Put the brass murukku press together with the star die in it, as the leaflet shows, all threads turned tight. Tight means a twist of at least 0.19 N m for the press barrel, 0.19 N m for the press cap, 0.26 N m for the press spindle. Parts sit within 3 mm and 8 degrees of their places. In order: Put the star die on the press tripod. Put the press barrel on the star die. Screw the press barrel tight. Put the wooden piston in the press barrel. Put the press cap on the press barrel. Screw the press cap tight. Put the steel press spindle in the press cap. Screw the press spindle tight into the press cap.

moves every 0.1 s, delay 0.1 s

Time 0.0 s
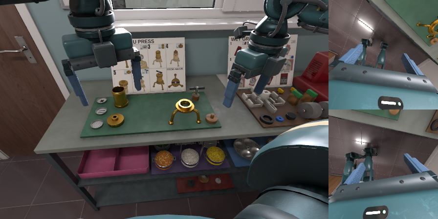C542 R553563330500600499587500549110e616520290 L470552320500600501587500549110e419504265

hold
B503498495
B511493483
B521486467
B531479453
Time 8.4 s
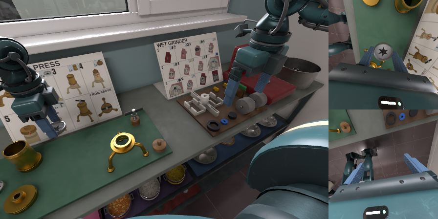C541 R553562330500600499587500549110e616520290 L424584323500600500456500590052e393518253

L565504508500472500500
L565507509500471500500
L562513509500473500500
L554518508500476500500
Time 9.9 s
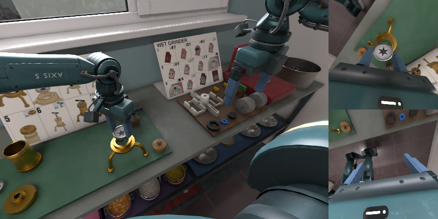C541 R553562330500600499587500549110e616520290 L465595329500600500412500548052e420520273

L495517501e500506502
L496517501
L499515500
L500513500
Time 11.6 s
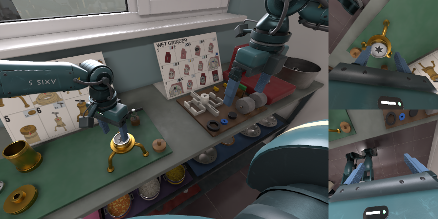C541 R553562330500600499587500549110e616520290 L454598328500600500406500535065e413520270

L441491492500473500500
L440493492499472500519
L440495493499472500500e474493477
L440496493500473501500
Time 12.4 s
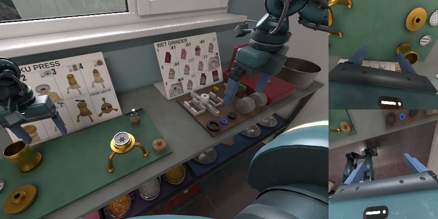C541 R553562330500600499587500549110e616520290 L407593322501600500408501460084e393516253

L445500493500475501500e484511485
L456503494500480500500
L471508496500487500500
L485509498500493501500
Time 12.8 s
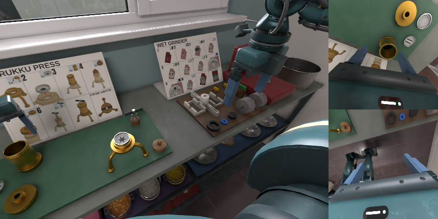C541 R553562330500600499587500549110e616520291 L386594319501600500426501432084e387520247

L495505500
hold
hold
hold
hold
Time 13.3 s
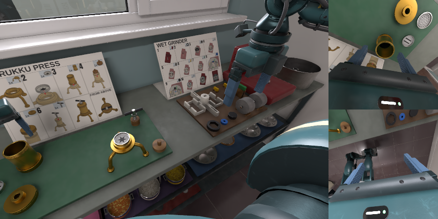C541 R553562330500600499587500549110e616520290 L383596319500600500429500430084e386522246

L494510501
L489520501
L491526500
L496525500
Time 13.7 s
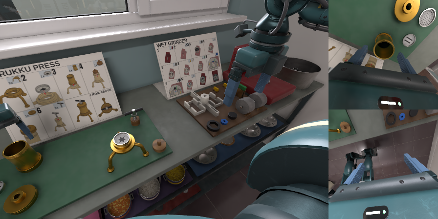C542 R553562330500600499587500549110e616520290 L380601319500600500429500430084e386524247

L499523500
L500520500
L500513500
L500505500
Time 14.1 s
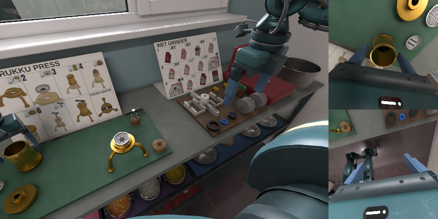C542 R553562330500600499587500549110e616520290 L380611319500600500429500430084e386529249

hold
L500500500500500500460
L500500500500500500460
L500500500500500500460
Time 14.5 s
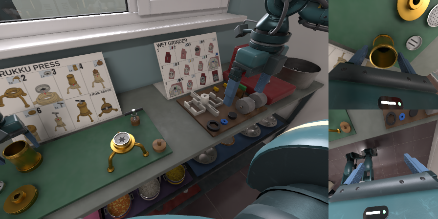C542 R553562330500600499587500549110e616520290 L380611319500600500429500430078e386530249

L500500500500500500460
L500500500500500500460
L500500500500500500490
L500500500500500499490
L500500500500500500490
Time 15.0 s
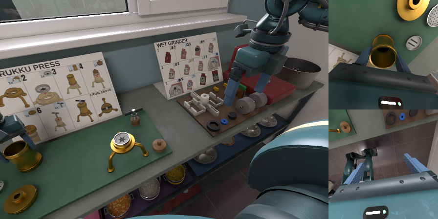C542 R553562330500600499587500549110e616520290 L380611319500600500429500430064e386530249

L501500500500500500500
hold
hold
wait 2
L506488501500497500500e499497498
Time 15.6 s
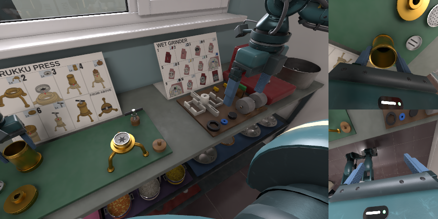C542 R553562330500600499587500549110e616520290 L380611319500600500429500430064e386530249

L515477502500493500500e499492496
L531468505500486500500
L546467506500480500500
L557469507500475500500
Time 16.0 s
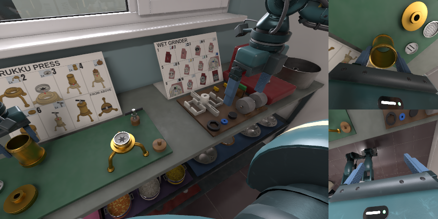C542 R553562330500600499587500549110e616520290 L392601320500600500444500417064e387524249

L560472507500473500500
L562474507500473500500
L562475507500472500500
L562476507499472500500e531478519
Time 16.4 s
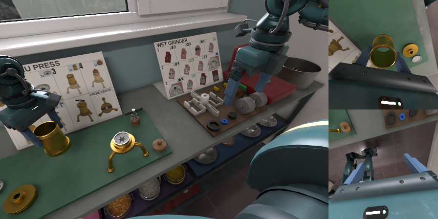C542 R553562330500600499587500549110e616520290 L415591323500600500475500403064e393517253

L562478507499472500500e535479520
L562479508500472500500e537481519
L563481508500471500500
L561483507500472500500
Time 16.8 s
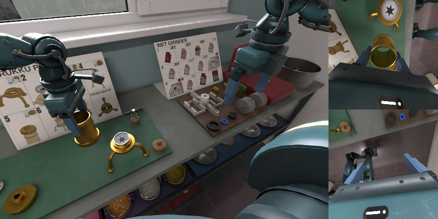C542 R553562330500600499587500549110e616520290 L441583327500600500516500401064e407509261

L555488506500475500500
L540498505500482500500
L523507503500489500500
L509507501
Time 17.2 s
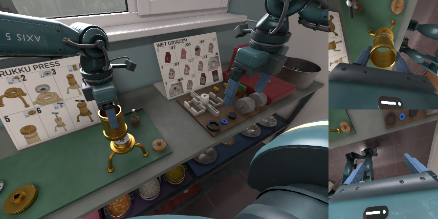C542 R553562330500600499587500549110e616520290 L462581329500600500546500411064e423505268

L502502500
L500499500500500500500
hold
hold
hold
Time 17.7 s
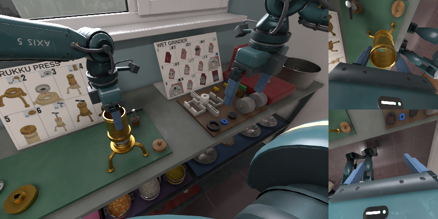C542 R553562330500600499587500549110e616520290 L463582329500600500548500412064e425506269

hold
hold
hold
L500498499
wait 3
L500505500
L501513500
L501514499
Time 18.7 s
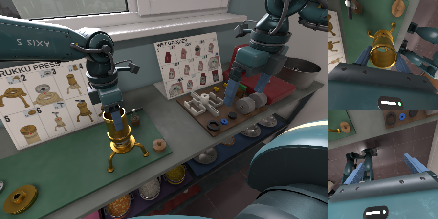C542 R553562330500600499587500549110e616520290 L463584330500600500548500413064e425507270

L500510500
L500509500
L500509500
L500508499
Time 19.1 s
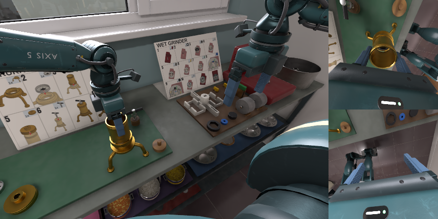C542 R553562330500600499587500549110e616520290 L463589330500600500548500412064e425509270

L500507499
L500505500
hold
hold
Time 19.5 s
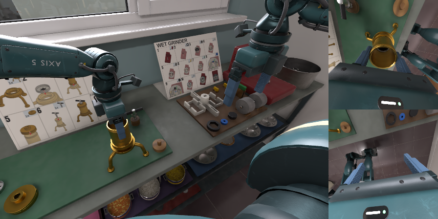C541 R553562330500600499587500549110e616520291 L463592330500600501548501412064e425510271

hold
L500502500499524499500
L500501500499548499500
L500501500499559499500
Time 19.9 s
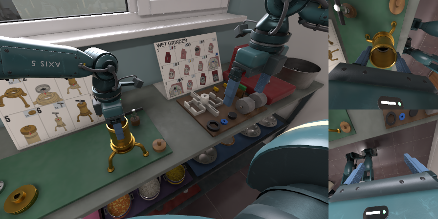C541 R553562330500600499587500549110e616520291 L463592330499600501527501404064e424511271

L500501500499560499500
L500501500499560499500
L500501500499559499500
L499500500499560499500
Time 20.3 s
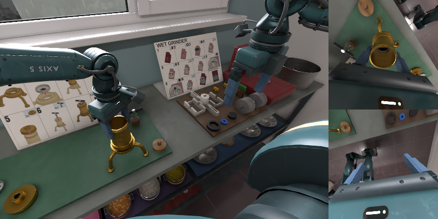C541 R553562330500600499587500549110e616520291 L463592330500600501444500417064e420516272

L499500500499560499500
L499500500500559499500e495509501
L499500501500559499500
L499500501500559499500
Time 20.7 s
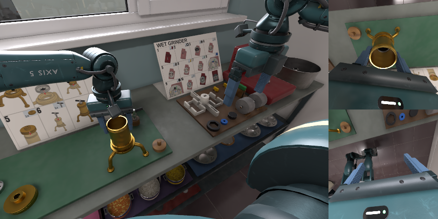C542 R553562330500600499587500549110e616520290 L463593329500600500401500490064e418521272

L499500501500559499500
L499499501500559499500
L499499501500559499500
L499499501500560499500e497506500
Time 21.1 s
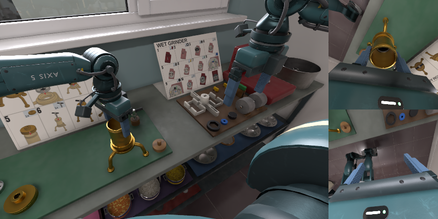C541 R553562330500600499587500549110e616520291 L463593329499600500436499577064e416525273

L500499501500559499500
L500499501500559499500
L500499501499560499500
L499498501499560499500
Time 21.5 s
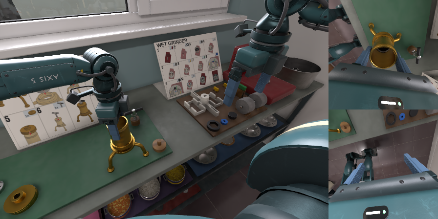C541 R553562330500600499587500549110e616520291 L463593329499600501507499600064e415527273

L499498501499559499500
L500498501499559499500e499505500
L500498501500559499500
L500498501500559499500
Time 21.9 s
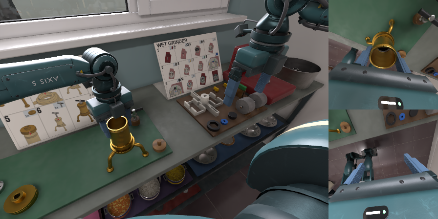C541 R553562330500600499587500549110e616520291 L463593329500600500587500549064e414531273

L500498501500559499500
L500498501500560499500e500501500
L500498501500555499500
L501497501500536499500
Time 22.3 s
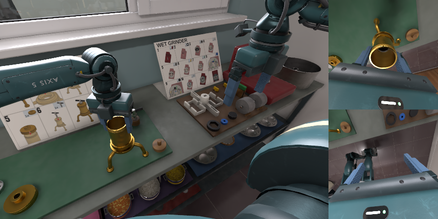C541 R553562330500600499587500549110e616520291 L463593329500600500597500477064e414532273

L501499501500514499512
hold
hold
L500500500
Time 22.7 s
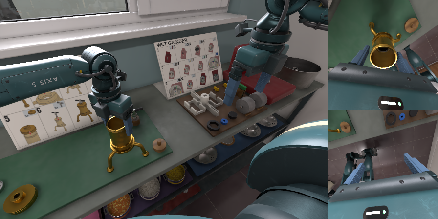C541 R553562330500600499587500549110e616520291 L463592330500600500590500456076e414532273

L500500500500495500500
L500500500500475500500
L500500500499453500500
L500500500499442500500
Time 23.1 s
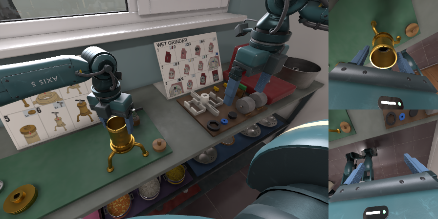C541 R553562330500600499587500549110e616520290 L463592330500600500598500479076e414532273

L500500500500440501500
L500500500500439501500
L500500500500439500500
L500500500500440500500e501492499
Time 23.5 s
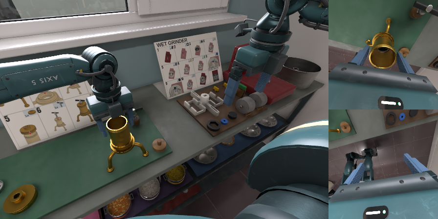C541 R553562330500600499587500549110e616520291 L463592330500600500578500562076e415530273

L500500499500439500500
L501500499500440500500
L500500500499440500500
L500500500499440500500
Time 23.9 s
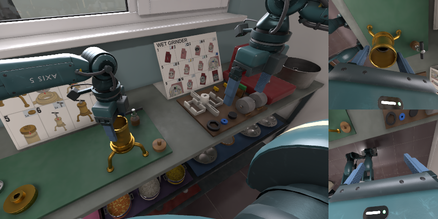C541 R553562330500600499587500549110e616520291 L463592329500600500502500600076e415527273

L500500500500439501500
L500500500500439501500e503490499
L500499500500439500500
L500500500500439500500
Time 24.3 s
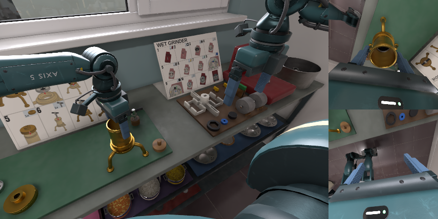C541 R553562330500600499587500549110e616520290 L463592330500600500423500564076e416525273

L500500500500440500500
L500500500499439501500
L500500500499440501500
L500500500500439501500e506488499
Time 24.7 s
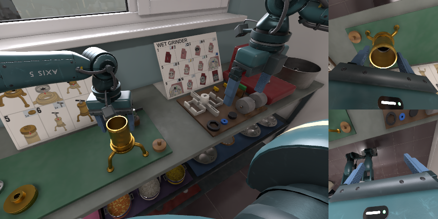C541 R553562330500600499587500549110e616520291 L463592330500600500402500481076e418521272

L500500500500444500460
L500499500500464500460
L500500500500486500460
L500500500500498500460
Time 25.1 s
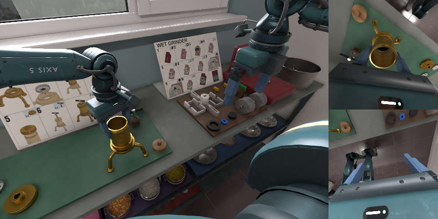C541 R553562330500600499587500549110e616520291 L463593330500600500433500425064e419518272

L500500500500500500490
L500500500500500500490
L500500500500500500490
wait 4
L500500500500525500500
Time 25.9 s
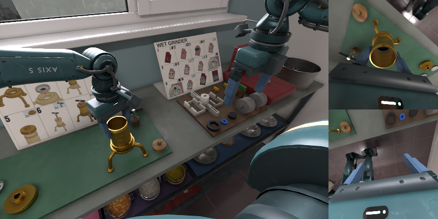C541 R553562330500600499587500549110e616520290 L463593329500600500434500425064e419518272

L500500500500550500500
L500500500500560500500
L500500500500560499500
L500500500500560499500
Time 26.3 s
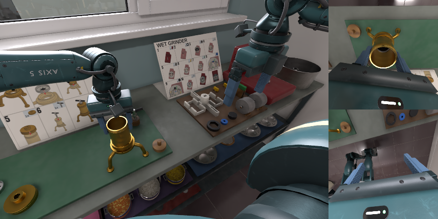C542 R553562330500600499587500549110e616520290 L463593329500600500401500483064e418521272

L500500500500561499500e497506500
L500500500500560499500
L500500500500560499500
L500500500500560498500
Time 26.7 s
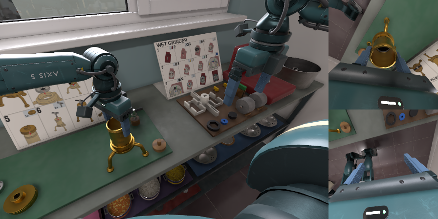C541 R553562330500600499587500549110e616520290 L463593329499600500425499566064e417524273

L500500500500560498500
L500500500500561499500
L500500501499560499500
L499500501499561499500
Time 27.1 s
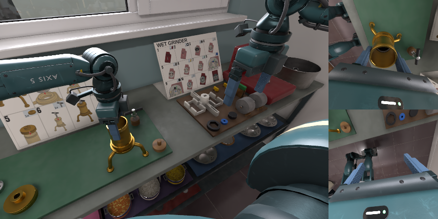C541 R553562330500600499587500549110e616520290 L463593329499600501504499600064e415527273

L499500501500560499500
L499500501500561499500e499502500
L500500501500561500500
L500500501500561500500
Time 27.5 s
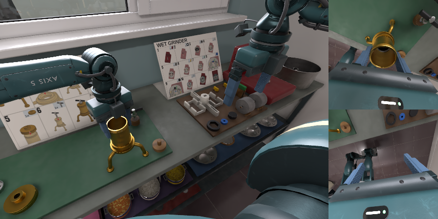C541 R553562330500600499587500549110e616520291 L463593329500600500580500560064e414530273

L500500501500561499500
L500500501500561499500
L500500501500556499500
L500500501500536499500
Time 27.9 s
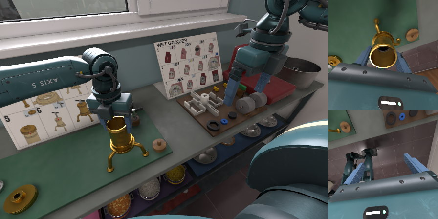C541 R553562330500600499587500549110e616520291 L463593329500600500597501476064e414532273

L500500501500513499512
hold
hold
hold
